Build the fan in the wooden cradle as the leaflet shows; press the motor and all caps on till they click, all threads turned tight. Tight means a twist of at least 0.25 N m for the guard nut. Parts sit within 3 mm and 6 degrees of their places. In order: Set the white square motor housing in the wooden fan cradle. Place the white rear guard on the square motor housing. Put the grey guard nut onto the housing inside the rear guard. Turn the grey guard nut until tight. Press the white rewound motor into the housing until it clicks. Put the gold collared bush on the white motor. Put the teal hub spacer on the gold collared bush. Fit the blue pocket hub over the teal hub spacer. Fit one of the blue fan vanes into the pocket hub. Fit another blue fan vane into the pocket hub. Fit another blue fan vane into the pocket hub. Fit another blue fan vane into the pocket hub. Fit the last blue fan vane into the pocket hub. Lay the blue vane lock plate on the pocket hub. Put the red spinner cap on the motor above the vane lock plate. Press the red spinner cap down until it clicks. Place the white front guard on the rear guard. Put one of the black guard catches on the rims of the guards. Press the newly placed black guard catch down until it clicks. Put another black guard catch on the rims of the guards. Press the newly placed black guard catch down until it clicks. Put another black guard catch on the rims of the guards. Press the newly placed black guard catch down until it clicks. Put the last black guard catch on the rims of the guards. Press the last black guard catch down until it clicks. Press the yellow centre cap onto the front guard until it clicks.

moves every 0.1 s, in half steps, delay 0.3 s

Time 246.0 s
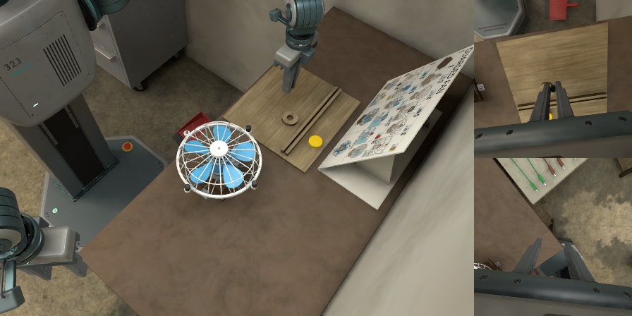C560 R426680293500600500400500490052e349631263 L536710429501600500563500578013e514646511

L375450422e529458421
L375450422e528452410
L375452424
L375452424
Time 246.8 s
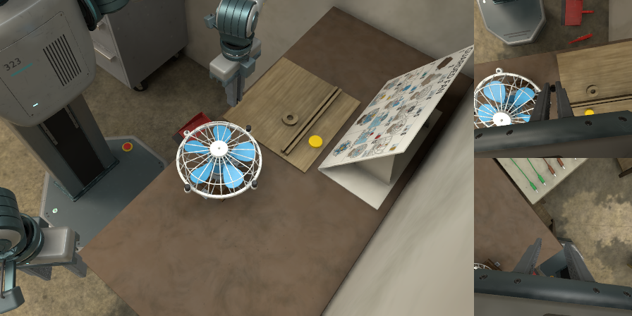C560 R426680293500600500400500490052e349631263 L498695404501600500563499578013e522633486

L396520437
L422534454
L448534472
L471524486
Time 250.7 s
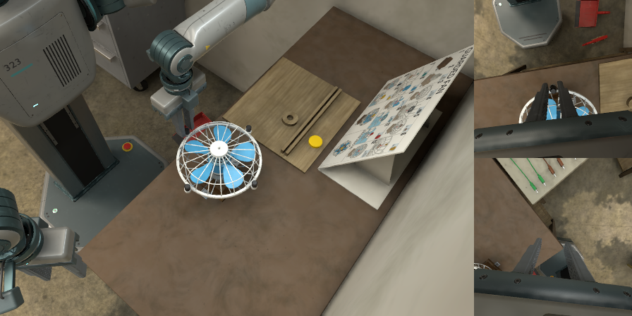C560 R426680293500600500400500490052e349631263 L471706390500600499564501577021e524632456

L498482501
L499478502
L499480502
L499486502
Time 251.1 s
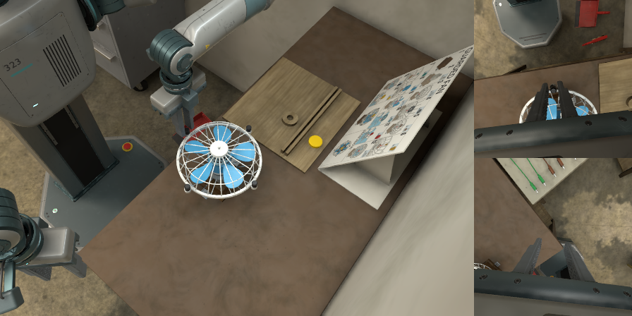C560 R426681293500600500400500490052e349631263 L471705390500600499564501577021e524631456

hold
hold
L499498502500500500479
hold
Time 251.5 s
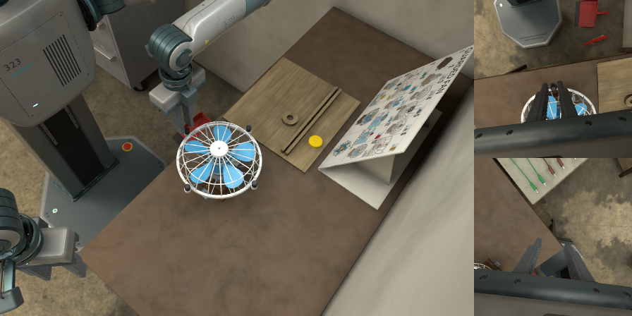C560 R426680293500600500400500490052e349631263 L471703390500600499564501577021e524630457

hold
hold
L499504502
L495512504
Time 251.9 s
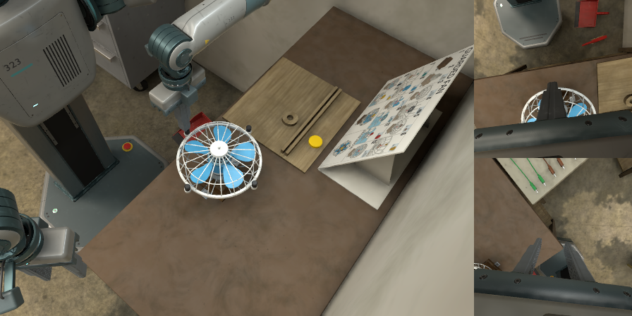C560 R426681293500600500400500490052e349631263 L471703390500600499564501577000e524630457

L493520506
L490526509
L492530509
L495534506e503518497
L499534502
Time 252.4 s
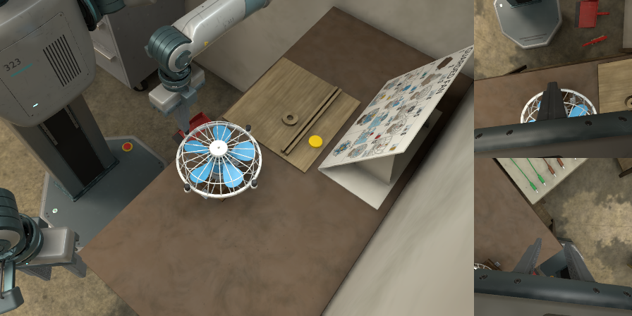C560 R426680293500600500400500490052e349631263 L470704391500600499564501577000e524631456

L499532502501500502500
L501530502
hold
hold
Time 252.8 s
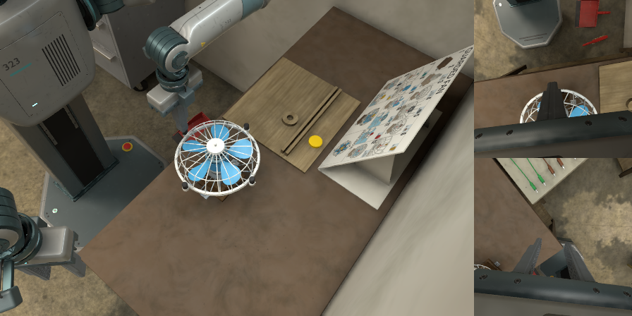C560 R426680293500600500400500490052e349631263 L469706391501600498564501577000e524631456

L502516501
L504504499
L507494496
L509484495
L510474493
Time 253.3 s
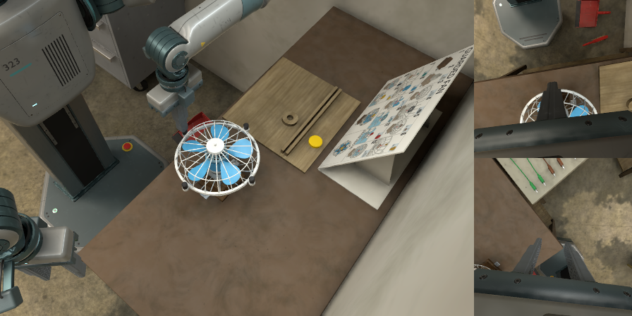C560 R426681293500600500400500490052e349632263 L469706391501600498564501577000e524632457

L511462495
L525440501
L545424505500502500500
L581432511500504500500
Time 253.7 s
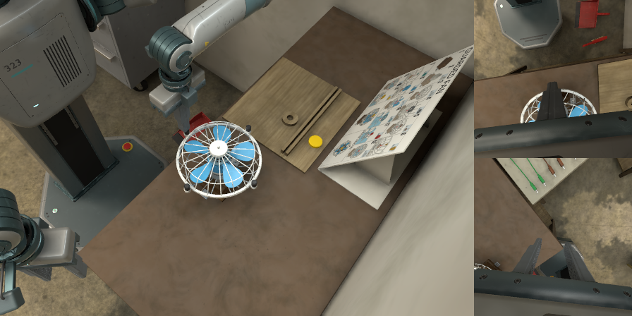C560 R426681293500600500400500490052e349632263 L471704390500600499564501577000e524631457

L611452515500506500500
L633474519500506500500e501518579
L644488522502506499540
L646496521501508498540
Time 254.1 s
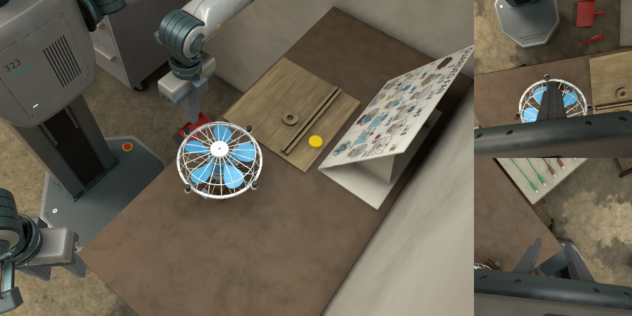C560 R426680293500600500400500490052e349631263 L481693391499600499565501576000e523627466

L646502521501508498538
L644518520
L639536519499506498500
L633556519
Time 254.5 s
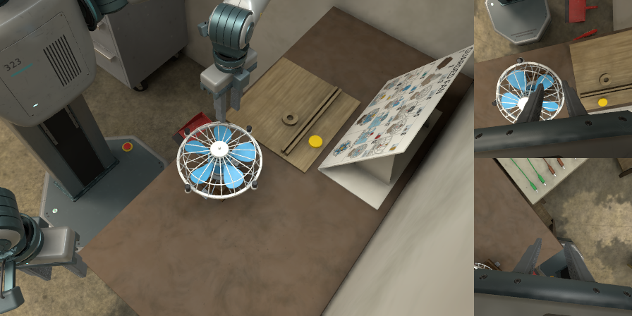C560 R426680293500600500400500490052e349631263 L504691394499600499568501573050e523631477

L628570518499506498500e505540515
L624580517501506496500
L622584516501506496500
L622586516501506496500
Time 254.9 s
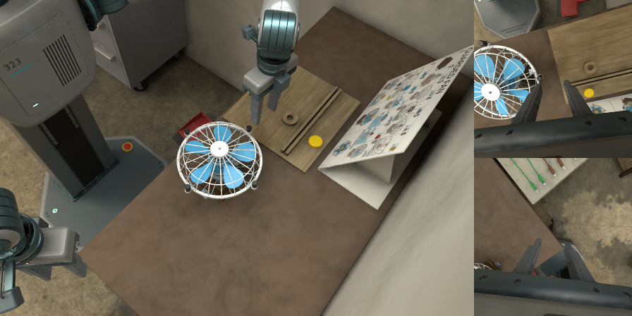C560 R426680293500600500400500490052e349631263 L523697396498600499570502571050e523636481

L620586517499506498500
L615584516499506498500
L606578514
L584562510501504496500
